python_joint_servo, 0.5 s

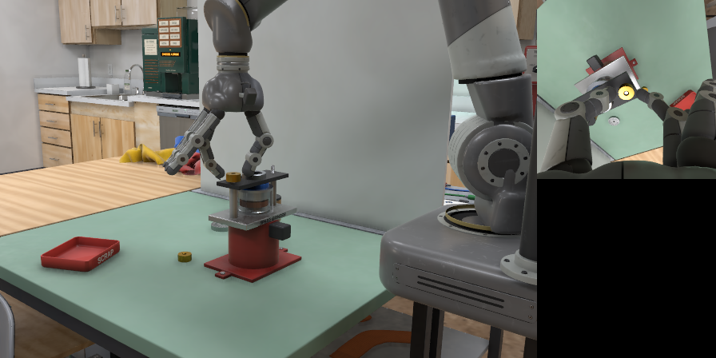R joints -31 8 -18 112 -16 71 -69, 500 110 213, 0 0 -100, 50 87 0, 33, tips 0 -30 176, 30 121 161, 0 27 178, -30 116 165. Torso joints 688. Camera -218 831 415, 64 -74 -22, -75 -66 1
arm.servo_j([-0.543, 0.147, -0.323, 1.954, -0.286, 1.234, -1.197])
arm.gripper.move(0.033)
arm.move_thumb(0.000, -0.030, 0.176)
arm.move_index(0.030, 0.121, 0.161)
arm.move_middle(0.000, 0.027, 0.178)
arm.move_ring(-0.030, 0.116, 0.165)
torso.move(0.688)

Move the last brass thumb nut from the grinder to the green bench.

arm.servo_j([-0.605, 0.158, -0.393, 1.960, -0.264, 1.222, -0.232])
arm.gripper.move(0.034)
arm.move_index(0.030, 0.125, 0.157)
arm.move_middle(0.000, 0.028, 0.178)
arm.move_ring(-0.030, 0.124, 0.157)
